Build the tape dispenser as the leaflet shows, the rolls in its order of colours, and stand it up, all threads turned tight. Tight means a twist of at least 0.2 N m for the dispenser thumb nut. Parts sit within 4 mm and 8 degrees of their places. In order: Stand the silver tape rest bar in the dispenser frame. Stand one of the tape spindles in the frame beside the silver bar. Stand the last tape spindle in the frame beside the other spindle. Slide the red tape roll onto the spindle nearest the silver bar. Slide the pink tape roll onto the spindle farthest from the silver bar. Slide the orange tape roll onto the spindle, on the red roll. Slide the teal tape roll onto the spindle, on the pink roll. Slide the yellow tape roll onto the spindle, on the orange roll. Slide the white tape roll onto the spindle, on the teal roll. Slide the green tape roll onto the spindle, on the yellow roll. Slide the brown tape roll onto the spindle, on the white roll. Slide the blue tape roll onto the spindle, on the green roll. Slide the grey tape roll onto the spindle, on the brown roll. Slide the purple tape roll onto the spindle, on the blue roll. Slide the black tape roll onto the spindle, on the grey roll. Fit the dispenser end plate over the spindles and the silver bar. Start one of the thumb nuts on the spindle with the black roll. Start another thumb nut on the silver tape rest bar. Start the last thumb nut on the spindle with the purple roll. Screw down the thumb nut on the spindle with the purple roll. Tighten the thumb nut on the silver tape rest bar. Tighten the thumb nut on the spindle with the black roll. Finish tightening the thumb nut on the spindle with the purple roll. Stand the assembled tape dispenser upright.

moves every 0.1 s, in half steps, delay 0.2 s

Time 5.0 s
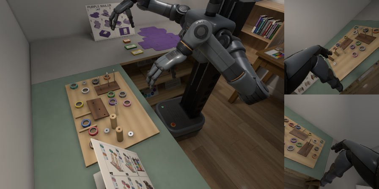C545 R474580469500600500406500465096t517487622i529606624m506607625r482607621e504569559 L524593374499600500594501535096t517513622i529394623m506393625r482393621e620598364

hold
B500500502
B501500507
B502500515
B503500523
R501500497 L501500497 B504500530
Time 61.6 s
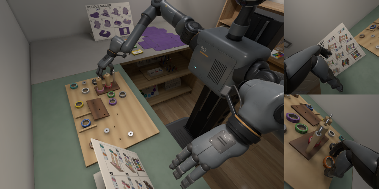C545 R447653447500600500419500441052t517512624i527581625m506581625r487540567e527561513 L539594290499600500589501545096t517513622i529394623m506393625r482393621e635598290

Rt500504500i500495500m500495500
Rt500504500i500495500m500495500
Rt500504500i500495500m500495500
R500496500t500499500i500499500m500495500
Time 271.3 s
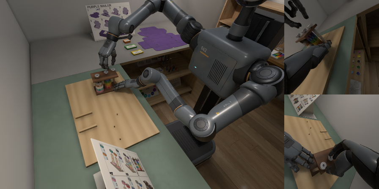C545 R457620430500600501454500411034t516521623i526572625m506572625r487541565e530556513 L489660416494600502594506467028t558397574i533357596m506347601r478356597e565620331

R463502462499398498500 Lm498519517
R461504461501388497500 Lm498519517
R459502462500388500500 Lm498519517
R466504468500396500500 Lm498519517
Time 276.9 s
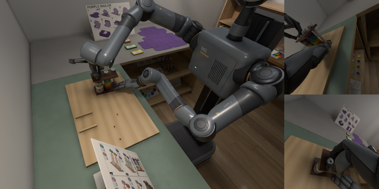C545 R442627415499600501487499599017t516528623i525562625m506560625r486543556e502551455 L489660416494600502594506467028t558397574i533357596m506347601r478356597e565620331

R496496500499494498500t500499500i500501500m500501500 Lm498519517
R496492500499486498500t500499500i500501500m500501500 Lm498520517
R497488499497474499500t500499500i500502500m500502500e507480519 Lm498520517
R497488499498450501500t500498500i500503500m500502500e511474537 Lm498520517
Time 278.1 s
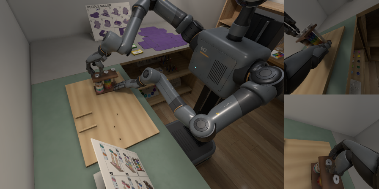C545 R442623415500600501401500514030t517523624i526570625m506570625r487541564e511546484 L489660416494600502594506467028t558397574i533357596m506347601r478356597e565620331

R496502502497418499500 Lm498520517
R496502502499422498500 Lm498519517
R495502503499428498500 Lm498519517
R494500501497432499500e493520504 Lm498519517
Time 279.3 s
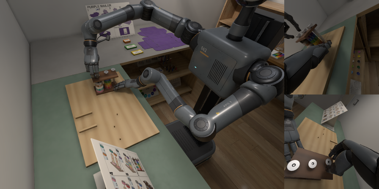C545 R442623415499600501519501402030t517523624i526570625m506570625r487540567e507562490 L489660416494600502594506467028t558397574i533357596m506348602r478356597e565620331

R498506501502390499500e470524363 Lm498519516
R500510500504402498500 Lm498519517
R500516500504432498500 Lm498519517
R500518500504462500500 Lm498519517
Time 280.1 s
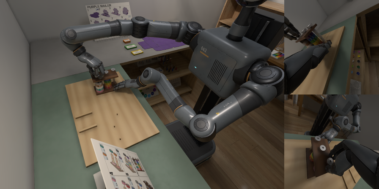C545 R442627415499600500595501470030t517523624i526570625m506570625r487540567e497573452 L489660416494600502594506467028t558397574i533357596m506347601r478356597e565620331

Lm498519517
Rt500505500i499493499m500494499 Lm498519517
R498504501500502500500 Lm498519517
R497506499500506500500t500505500i499493500m500494500 Lm498519517
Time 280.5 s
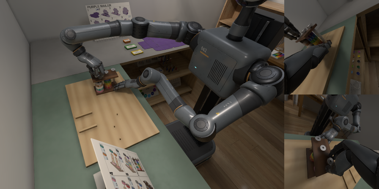C545 R442626416500600501595501470030t517523624i526570625m506570625r487540567e497573451 L489660416494600502594506467028t558397574i533357596m506347601r478356597e565620331

R498504501502510499500t500504500i500499500m500495500 Lm498519517
R498502501500520500500t500499500i500501500m500498500 Lm498519517
R497504499500542500500t501504499i500497499m500499499e498488555 Lm498520517
R496504500500562500500t501508498i500494499m500498499r500500497 Lm498520517
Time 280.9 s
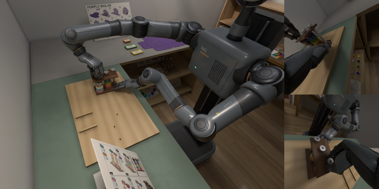C545 R442627415499600501593501464019t516528624i525564625m506563625r487540567e497573453 L489660416494600502594506467028t558397574i533357596m506347601r478356597e565620331

R496502502500580500500t501512497i499492498m500497498 Lm498520517
R498502501498592501500t502511497m500496498r500500497e523474614 Lm498519517
R498500501498596501500t502511497i499492497m500496498r500500497 Lm498519517
R498500501497598499500t503511497r500500497 Lm498519517
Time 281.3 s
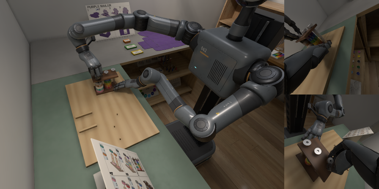C545 R442627415499600502564502423017t516529623i525564625m506562624r487541564e499570469 L489660416494600502594506467028t558397574i533357596m506347602r478356597e565620331

R498502501496594500500r500500497e543466582 Lm498519517
R497500499496586502500r500500497 Lm498519517
R497500499498576501500 Lm498519517
R497502499500568500500r500501497 Lm498519517
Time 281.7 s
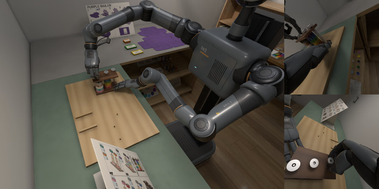C545 R442627416500600501498501400017t516530623i525564624m506562624r487541560e507563490 L489660416494600502594506467028t558397574i533357596m506347601r478356597e565620331

R497502499500562500500 Lm498519517
R497502499498558501500 Lm498519517
R497502499498560501500r500501499 Lm498519517
R499500498498562501500e510488506 Lm498519517
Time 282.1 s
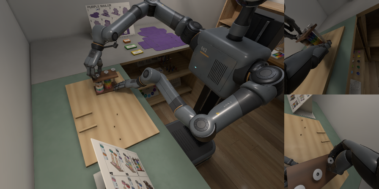C545 R442627415501600501450501413017t516529623i525564624m506561623r487541557e513558497 L489660416494600502594506467028t558397574i533357596m506347601r478356597e565620331

R496500497500568500500 Lm498519517
R496502497500576500500 Lm498519517
R497502499501582502500 Lm498519517
R497502499501590502500 Lm498519517
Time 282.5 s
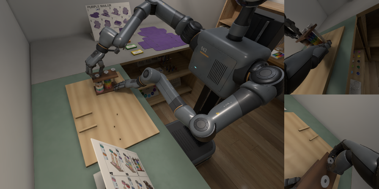C545 R442627415501600501415501448017t516529623i525564624m506561623r486542557e515556499 L489660416494600502594506467028t558397574i533357596m506347601r478356597e565620331

R495502498500600500500e466496445 Lm498519517
R495500498500608500500 Lm498519517
R496500500502612499500 Lm498519517
R496502500502610499500e463498407 Lm498519517
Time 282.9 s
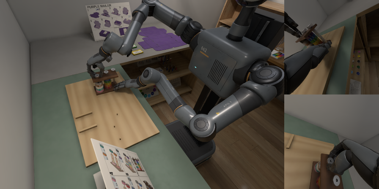C545 R442627415500600499401500515017t516529623i525564624m506561623r486542557e510557492 L489660416494600502594506467028t558397574i533357596m506347601r478356597e565620331

R496502500502606499500t504512497r500501500 Lm498520517
R496500500502600499500 Lm498519517
R496500500502600499500e482514415 Lm498520517
R496500500502584499500 Lm498519517
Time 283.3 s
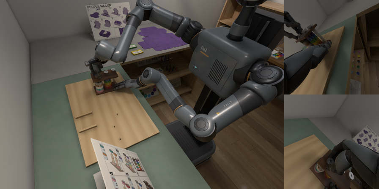C545 R442627415499600499443500582017t516529623i525563624m506561623r486543556e503557474 L489660416494600502594506467028t558397574i533357596m506347601r478356597e565619331

R496500500502544499500 Lm498519517
R496500502501514497500 Lm498519517
R496500500 Lm498520517
Lm498520517
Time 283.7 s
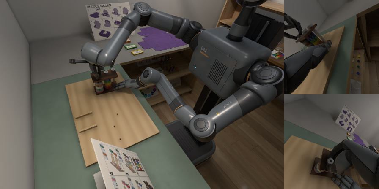C545 R442627415498600500487500599017t516529623i525563624m506561623r486543557e500560461 L489660416494600502594506467028t558397574i533357596m506347601r478356597e565620331

Lm498520517
Rt503508498i500496499m500499499 Lm498519517
R496498500499496498500t500501500i500499500m500499500 Lm498519517
R496494500499492498500t500499500i500501500m500501500 Lm498519517
R496490500500486500500t500498500i500501500m500501500 Lm498519517
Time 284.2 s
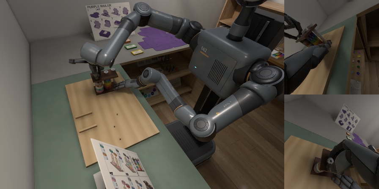C545 R442627415499600500488500599017t516529623i525563624m506561623r486543557e500560460 L489660416494600502594506467028t558397574i533357596m506347602r478356597e565620331

R497488499502470499500t500498500i500502500m500502500 Lm498519517
R498490501501444497500t500498500i500503500m500503500 Lm498519517
R498492501499422498500t501497500i500504500m500505500r500499502 Lm498519517
R498498501499406498500m500505500r500499505e522484581 Lm498519517
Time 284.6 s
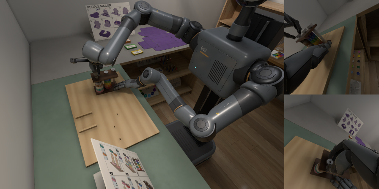C545 R441625415499600500475499597021t516526623i525565625m506563624r486543557e500558463 L489660416494600502594506467028t558397574i533357596m506347601r478356597e565620331

R498502501500396500500i500503500m500504501r500499505 Lm498520517
R499502498500390500500r500499505 Lm498520517
R500504500499390498500r500499505e540500590 Lm498520517
R498504501499392498500m500501500r500499504 Lm498519516
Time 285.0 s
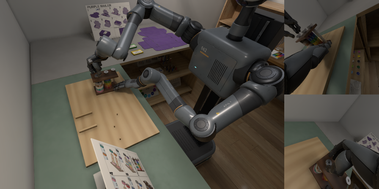C545 R441623415499600500419499559028t516524623i526569625m506569624r487542561e505555479 L489660416494600502594506467028t558397574i533357596m506347601r478356597e565620331

R497502499497394499500r500499503 Lm498519516
R496502502497402499500 Lm498519516
R496502502497410499500e522496527 Lm498519516
R496502500497418499500 Lm498519516
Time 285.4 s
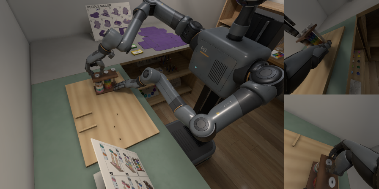C545 R442624415500600501402500480030t517524623i526570625m506570625r487541566e513556496 L489660416494600502594506467028t558397574i533357596m506347601r478356597e565620331

R496500500499424498500 Lm498519517
R496500502499428498500 Lm498519517
R496500500500426500500e482520487 Lm498519517
R497502499500422500500e473540482 Lm498519517
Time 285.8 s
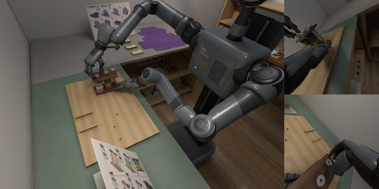C545 R442624415500600501433501426030t517523623i526570625m506570625r487540566e515556499 L489660416494600502594506467028t558397574i533357596m506347601r478356597e565620331

R497502499499416498500e465550470 Lm498519517
R497502499501406497500 Lm498519517
R497502499501394497500 Lm498519517
R497504499501390497500 Lm498519517
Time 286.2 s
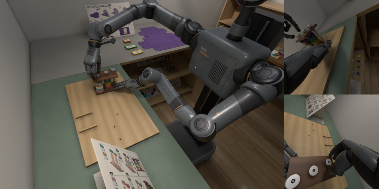C545 R442624415499600501486501401030t517523623i526570625m506570625r487540566e510563495 L489660416494600502594506467028t558397574i533357596m506347601r478356597e565620331

R498504501501390497500 Lm498519517
R500506500501390497500e465516361 Lm498519517
R499508498504398498500 Lm498519517
R499512498504428498500 Lm498519517
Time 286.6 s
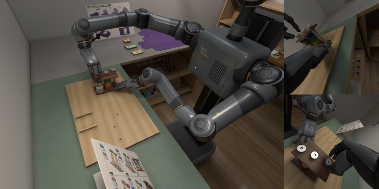C545 R442624415499600500562501422030t517523623i526570625m506570625r487540566e500572475 L489660416494600502594506467028t558397574i533357596m506347601r478356597e565620331

R500520500504458498500 Lm498519517
R499514503503480501500 Lm498519517
Lm498520517
R498502501502500499500 Lm498519517
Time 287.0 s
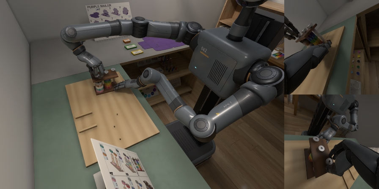C545 R442626415500600500594500467030t517523623i526570625m506570625r487540566e497574453 L489660416494600502594506467028t558397574i533357596m506347601r478356597e565620331

Lm498519517
Lm498519517
R496502502t500503500i500497500m500497500 Lm498519517
R496504502500502500500t500504500i500496500m500495500 Lm498519517
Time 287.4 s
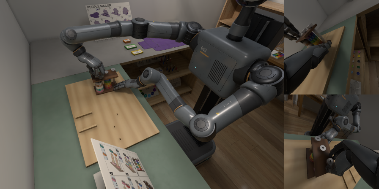C545 R442627415500600501595501470030t517523623i526570625m506570625r487540566e497574452 L489660416494600502594506467028t558397574i533357596m506347601r478356597e565620331

R496506502500506500500t500504500i500496500m500495500 Lm498519517
R496504502502510499500t500504500i500495500m500495500 Lm498519517
R497502499500516500500t500503500i500496500m500495500 Lm498519517
R497502499500536500500t500503500i500495500m500500499e500492549 Lm498519517
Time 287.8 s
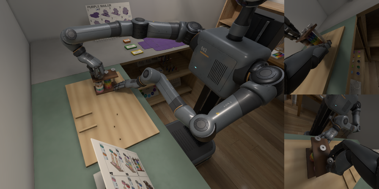C545 R442627416499600501595501468023t517527623i525567625m506566625r487540566e497575453 L489660416494600502594506467028t558397574i533357596m506347601r478356597e565620331

R497502499500558500500t500502499i500499499m500499499 Lm498519517
R496502500500576500500t501507498i500496499m500498499r500500498 Lm498520517
R496502500498588501500t502511497i500494498m500494498r500500497e522482612 Lm498520517
R497502499498596501500t502511497i499493498 Lm498520517
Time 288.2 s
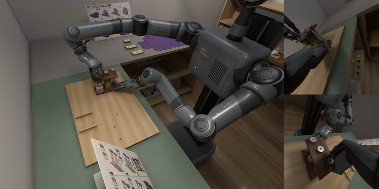C545 R442627415499600502583502444019t516528623i525565625m506564624r487540566e498573463 L489660416494600502594506467028t558397574i533357596m506347601r478356597e565620331

R498502501497598499500t502511498i499491498r500500497e543470604 Lm498519517
R498500501497594499500t502511497r500500497 L504522496m498519516
R497502499498588501500i499492498 Lm498519516
R497502499498578501500r500500497 Lm498519517
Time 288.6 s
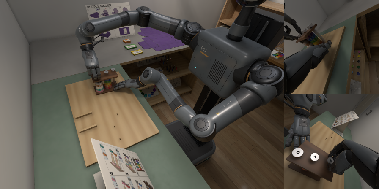C545 R442627415500600502527502404017t516530623i525565625m506561623r487540563e504568485 L489660416494600502594506467028t558397574i533357596m506348602r478356597e565620331

R497502499498570501500e532472538 Lm498519517
R497502499498562501500 Lm498519517
R497502499498560501500m500497499r500501498 Lm498519517
R497502499498560501500 Lm498519517
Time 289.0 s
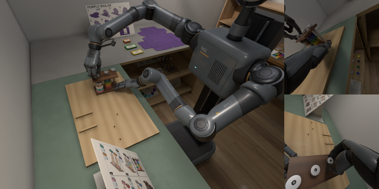C545 R442627415500600501468501405016t516530623i525564625m506561623r487540560e512562497 L489660416494600502594506467028t558397574i533357596m506347601r478356597e565620331

R499502498500562500500 Lm498519517
R496502497500568500500t503512497r500501499 Lm498519517
R496502497500574500500 Lm498519517
R496502497500580500500 Lm498519517
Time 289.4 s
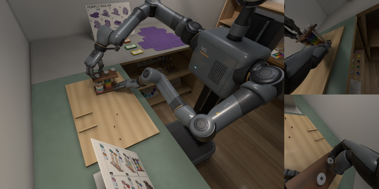C545 R442627415500600501429501430016t516529623i525564625m506561623r487541558e515560500 L489660416494600502594506467028t558397574i533357596m506347601r478356597e565620331

R495502498500588500500e478498469 Lm498519517
R495502498500598500500 Lm498519517
R495502498500606500500 Lm498519517
R495502498503610501500e456500415 Lm498519517
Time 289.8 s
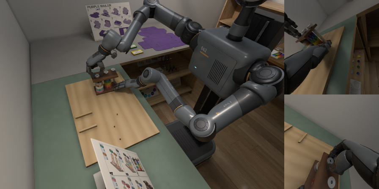C545 R442627415501600500402500482017t516529623i525564625m506561623r487542557e512561497 L489660416494600502594506467028t558397574i533357596m506347601r478356597e565620331

R495502498503610501500 Lm498519517
R493502499502608499500 Lm498519517
R494502501501604497500 Lm498519517
R494502501502600499500e479512412 Lm498519517
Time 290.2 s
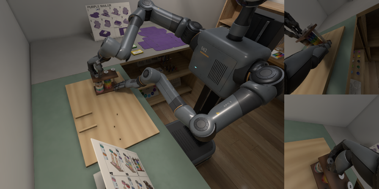C545 R442627415499600499419500559017t515529623i525563625m506561623r487542557e504561481 L489660416494600502594506467028t558397574i533357596m506347601r478356597e565620331

R496502500504590498500t505513497i499494498r500501499e488500417 Lm498519517
R496502500501554497500 Lm498519517
Lm498520517
Lm498520517
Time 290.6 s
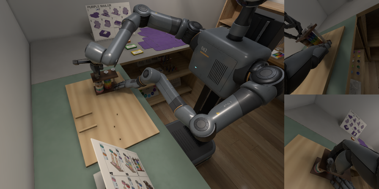C545 R442627415499600500480500598017t515529623i525563625m506561623r486542557e499563463 L489660416494600502594506467028t558397574i533357596m506347601r478356597e565620331

R495502503502500499500 Lm498520517
L503522496m498519517
Rt504509498i500495499m500498500e502492495 Lm498519517
R495500503t501503500i500499500m500499500 Lm498519517
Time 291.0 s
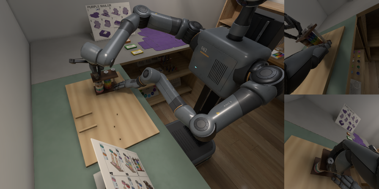C545 R442627415498600500487500599017t515529623i525564625m506561624r486543556e499563462 L489660416494600502594506467028t558397574i533357596m506347601r478356597e565619331

R495496503499496498500t500499500i500501500m500501500e502488499 Lm498520517
R495492503501486497500t500499500i500501500m500501500e506476504 Lm498520517
R496488502501474497500t500499500i500502500m500502500e507476514 Lm498520517
R499488498499450498500t501499500i500503500m500503500e509480536 Lm498519516
